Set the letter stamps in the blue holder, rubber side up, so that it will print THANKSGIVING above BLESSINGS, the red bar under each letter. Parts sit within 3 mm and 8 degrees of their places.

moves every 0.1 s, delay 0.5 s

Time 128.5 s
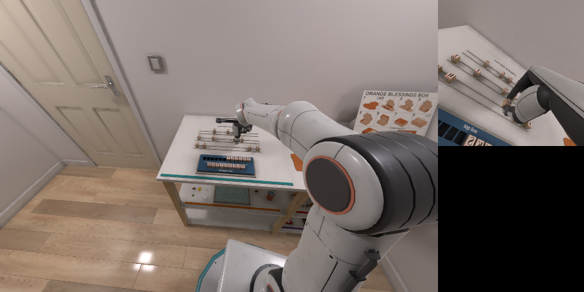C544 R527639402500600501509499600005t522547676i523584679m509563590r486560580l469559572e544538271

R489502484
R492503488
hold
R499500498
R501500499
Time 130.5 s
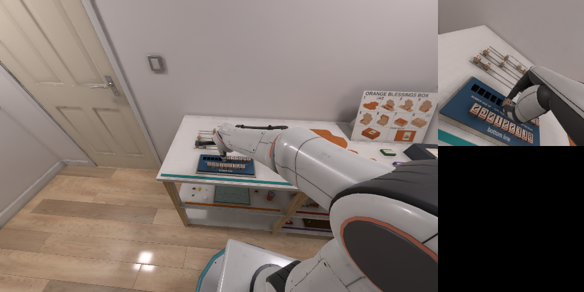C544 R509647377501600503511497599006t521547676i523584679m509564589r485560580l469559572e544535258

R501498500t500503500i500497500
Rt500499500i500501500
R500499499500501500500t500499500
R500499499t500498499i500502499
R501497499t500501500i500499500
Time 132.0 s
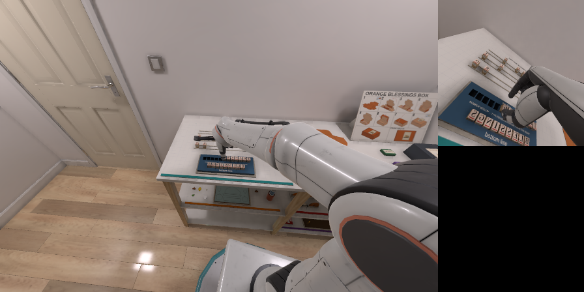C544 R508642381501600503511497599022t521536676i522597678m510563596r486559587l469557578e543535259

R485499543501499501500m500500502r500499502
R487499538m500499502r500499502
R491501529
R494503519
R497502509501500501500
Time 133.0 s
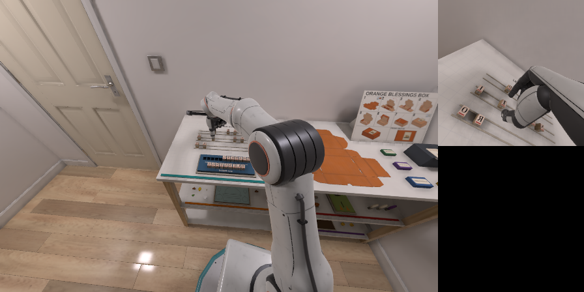C544 R493643421500600499508501600023t521535676i522598679m509562605r486557594l470555584e531550295

R501515499t500504500i500494500
R501512499t500504500i500496500
R501509499t500503500i500496500
R500505499t500504500i500495500
Rt500504500i500495500
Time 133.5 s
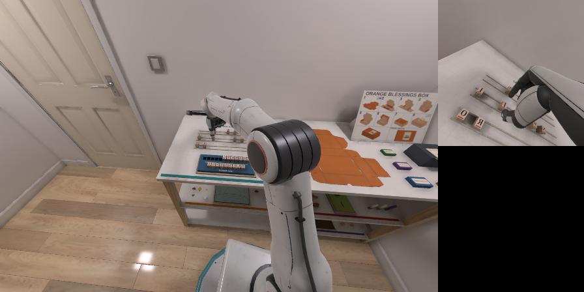C544 R493644422500600500508500600022t521536676i522597678m509562605r486557594l470555584e530551296

Rt500504500i500495500
Rt500504500i501495500
R501498499t500504500i501495500
R501493499t500502499i500497499
R501486499t500506498i500494497m500500497r500500497l501501498
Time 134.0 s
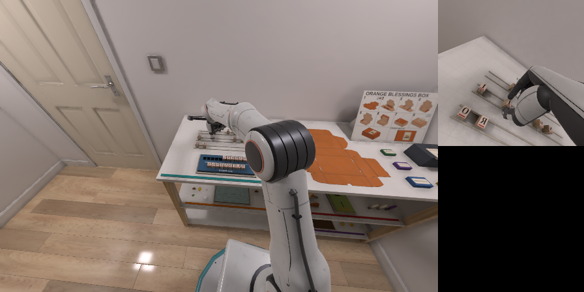C544 R493650422500600500508500600012t521542676i522589678m509562605r486557594l470555584e530552297

R501480498t500510497i501491496m500499495r500500496l501501496
R502478495t501510497m500500495r500500496
R504480486m500500495r500500496l501501496
R506484475t501509498i501492498m500500495r500500496l501501496
R509489462m500500496r500501496
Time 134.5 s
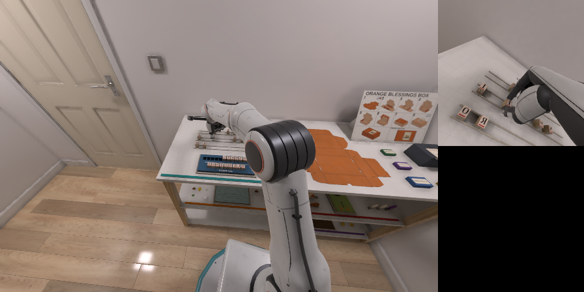C544 R493650422500600500508500600006t522545677i522584679m509562605r486557594l470555584e530552297

R511495454m500500496r500501496l500501497
R512498450m500500496r500501496l500501497
R513499451
R512499454m500500496r499501497l500501497
R510499459
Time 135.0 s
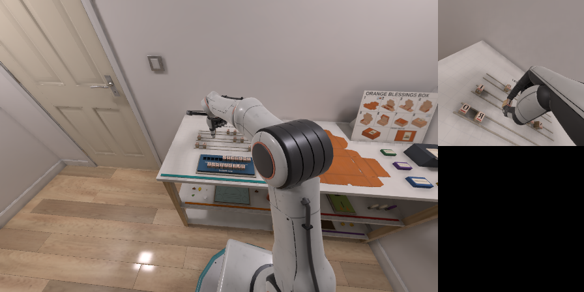C544 R494640416500600500508500600005t521546676i522583678m509562598r486557587l470557578e532547290

R509500465m500501497r499502498l500501498
R507500473
R505502480
R504503486
R503502493
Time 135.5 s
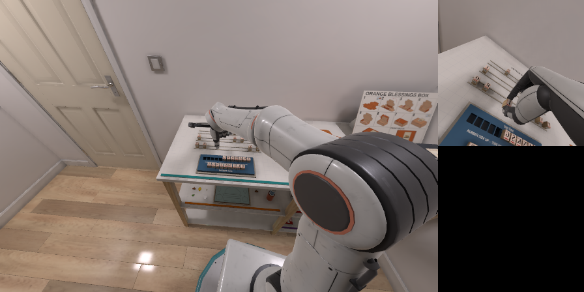C544 R500639392499600501508499600005t521546676i522583678m509562592r486559582l470558574e539537268

hold
hold
hold
R500504500499501500500
R500510500499502499500
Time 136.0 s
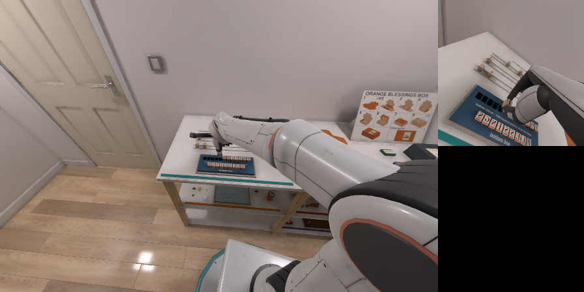C544 R504640378500600501508499600006t521546676i522584678m510563589r485560580l469559572e544535257

R500512500
R500510500500501500500
R501508499
R501507499
R501508499
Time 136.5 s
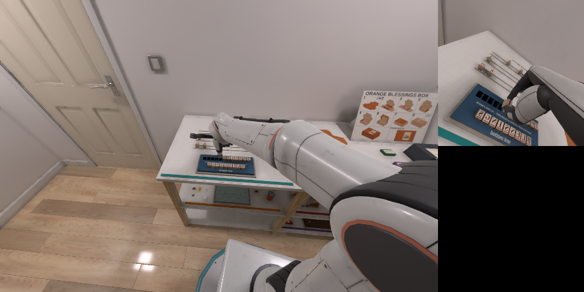C544 R504640378500600500509500600006t521546676i522584678m510563589r485560580l469559572e544535258

R501509499
R501506499
hold
hold
R501498499t502507498i501494498m500501500r500501499
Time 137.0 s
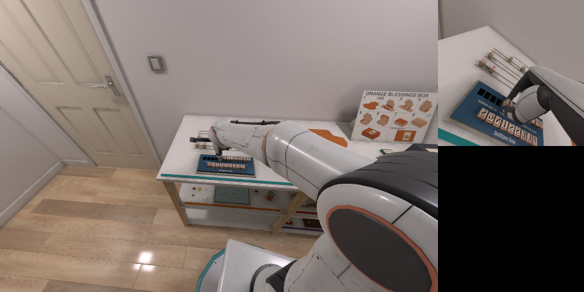C544 R504646378500600499511501599006t521546676i522584678m510563589r485560580l469559572e542536261

Rt500502499i500498499m500501500
Rt500499500i500501500m500499500r500499500
Rt500499500i500501500m500499500r500499500
R500498500t500498500i500502500
R500497500t500499500i499500500
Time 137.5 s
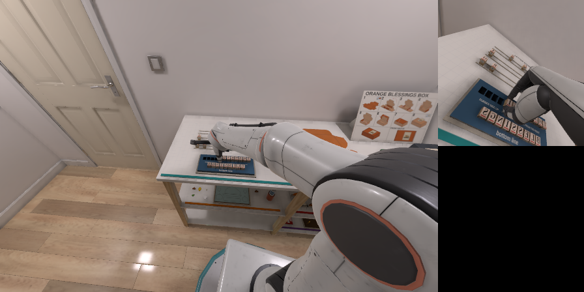C544 R504649378501600499511501599006t521546676i522584678m510563589r485560580l469559572e542536262

R501491499t500497500i500503500
R502484499t500492500i499510500m500498504r500500505l500500504
R508481503i499511500m499499510r500499505l500498505
R516485507500499500500m499499510r500498510l501497508
R527491513i500503500m500500504l501499505
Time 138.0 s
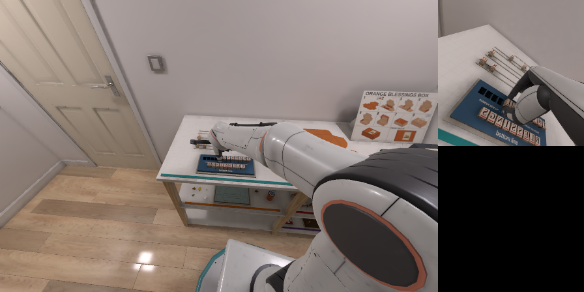C544 R504648378501600499511501599009t521544676i522586678m510563589r486560580l469559572e542536262

R535496517m500500503r500499507l500501504
R542499520m500500503r500500503l500500502
R546499522501500500500r500500502l500500502
R549499523501499500500m500500503r500500501
R548499523m500500503l501499502
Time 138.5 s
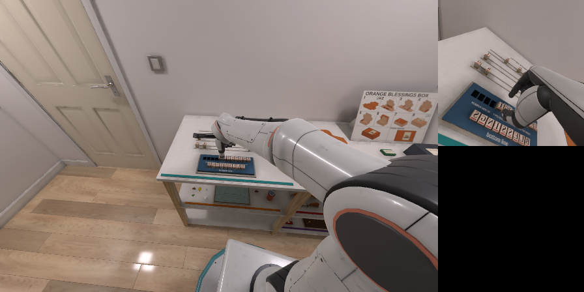C544 R508641380500600499510501600022t521536676i521598678m509561599r486558588l469556579e543535259

R545500521m500501503l501499501
R538500517l501499501
R529502513501500499500
R519504508501499499500l500499501
R510502504
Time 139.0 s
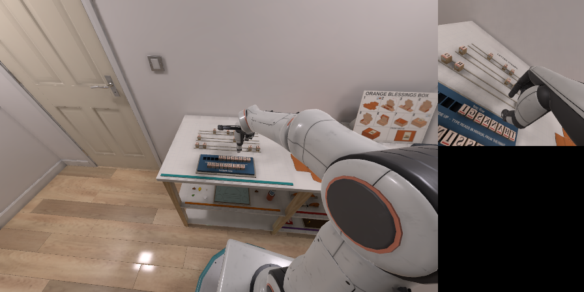C544 R531641392500600499509501600022t521535676i522598678m509561603r486557593l469557583e545536264

hold
hold
hold
hold
hold
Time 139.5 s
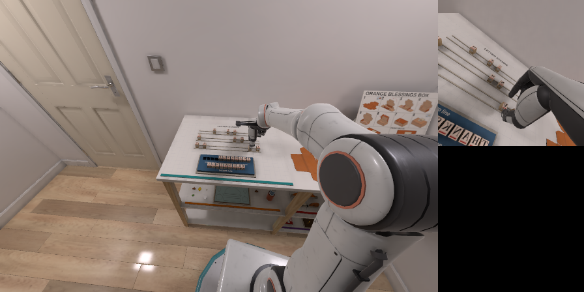C544 R547642400500600499508501600023t521535676i522598678m509561605r486557594l470555584e548538272

R500499498
hold
hold
hold
R500507499t500504500i500495500
R501514499
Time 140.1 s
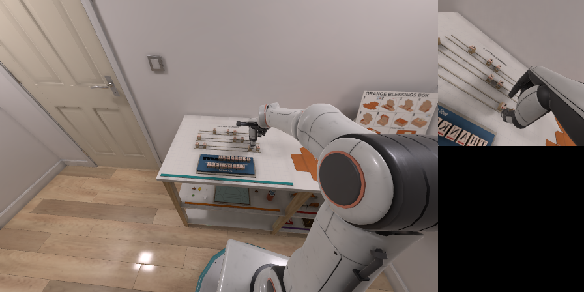C544 R547642400500600500508500600023t521535676i522598678m509561605r486557594l469555585e548538272

R501517499i500495500
R501512499t500503500i500495500
R500508499i500495500
R500505499t500503500i500495500
R500502499t500503500i500495500
Rt500503500i501495500
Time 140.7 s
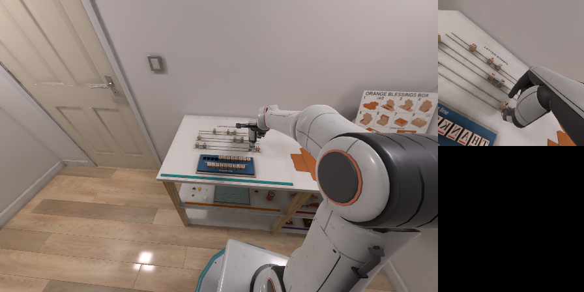C544 R547646400500600500508500600018t521538676i522594678m509561605r486557594l469555585e548538273

Rt500503500i501494500
R501498499t500503500i501494500
R501493499t499500500i500498499
R500486499t500504499i500496498m500500499r500500499l501501499
R499480498t501508498i501493497m500500496r500500496l501501497
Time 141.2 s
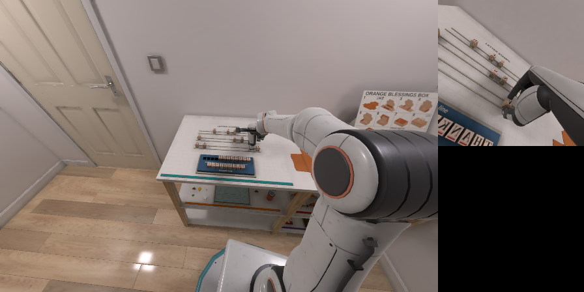C544 R547650400500600500508500600012t522542676i522588678m509562605r486557594l469555585e548539275

R497479497t501510497i501491497m500499495l501501496
R488480494m500500495r500500496l501501496
R478483489t501509498m500500495r500500496l501501496
R468490484m500500496r500500496
R461495482m500500496r500501496l500501497
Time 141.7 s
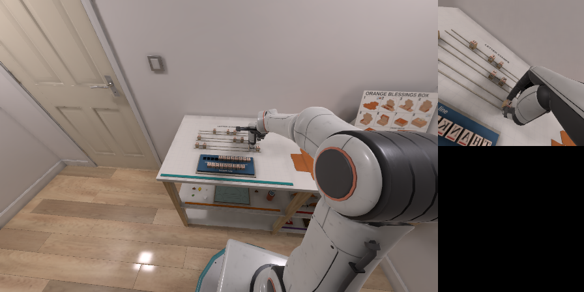C544 R547648400500600500508500600008t521543677i523583678m509562605r486557593l470555584e548539274

R459499481m500500496r500501496l500501497
R458499480m500500496r500501496l500501497
R459499480500500501500m500500496r499501496l500501497
R458499480
R460499482m500501497r499502498l500501498
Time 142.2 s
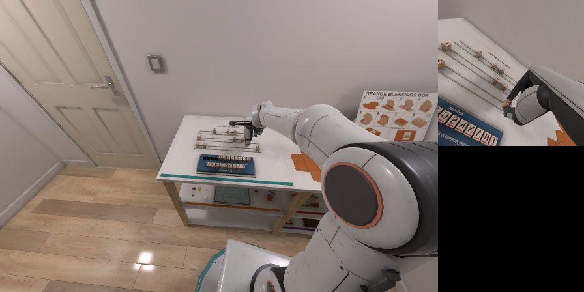C544 R538639396500600500508500600006t521545676i522582678m509562597r486557587l470557578e547537267

R464500483
R470500485
R476500488
R483501492
R488502494
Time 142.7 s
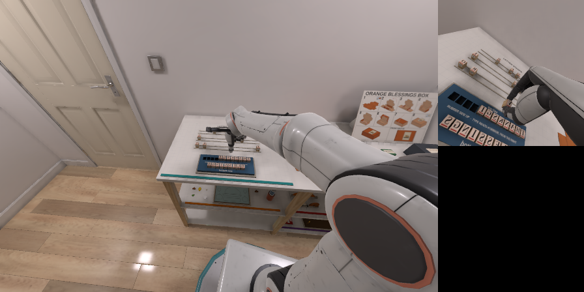C544 R515639386500600501508499600006t521545676i522582678m510562591r486559581l469559573e544535260

R494502496
hold
hold
hold
hold
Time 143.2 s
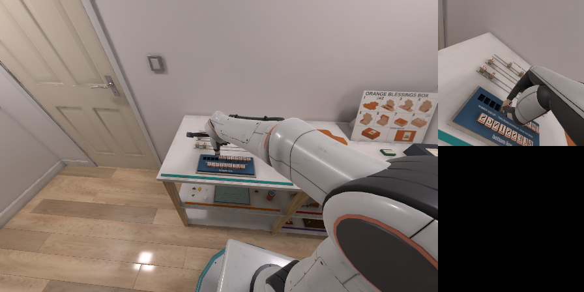C544 R500639379500600500508500600007t521545676i522582678m510563590r486560580l469560572e543535259

hold
R501499500
hold
hold
hold
